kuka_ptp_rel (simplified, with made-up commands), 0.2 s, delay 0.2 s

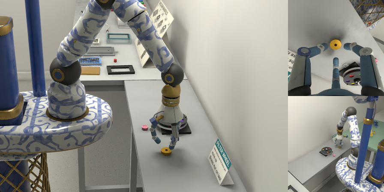R joints 26 24 -1 118 1 37 -133, 414 -186 49, 0 0 -100, -25 97 0, 48, tips 0 -32 147, 27 16 147, -28 16 147. Torso joints 543. Base. Camera 161 -1380 817, 12 89 -44, 99 -12 4

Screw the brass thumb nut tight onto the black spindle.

PTP_REL {A1 0.30, A2 1.69, A3 0.09, A4 0.29, A5 0.00, A6 -2.00, A7 -0.22}
GRIP(48.1)
